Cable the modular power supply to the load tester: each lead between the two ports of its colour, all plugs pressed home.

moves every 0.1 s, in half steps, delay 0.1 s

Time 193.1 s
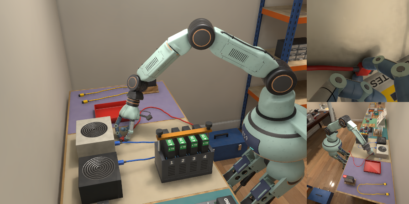C530 R465686496474589463449454427026t500528603i517507645m485508646e547573511

R505484504500502500500
R508466507500506500500
R508468507500520500500m508498497
R504480506500536500500m508499497
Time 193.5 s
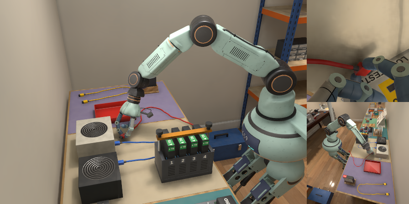C530 R466680498471589465444454431025t500528603i516507645m485505646e550568511

R501486503501544498500i493499497m508500497
R501488504501548498500
R499488504500552500500
R497488503500552500500m507500497
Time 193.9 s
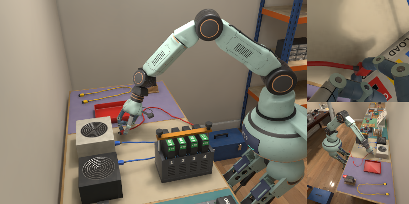C530 R466678499461589477422455456025t500528603i516507644m485505646e553562507

R497488503501548498500
R495488503501548498500
R492490499500542500500
R491494497500532500500
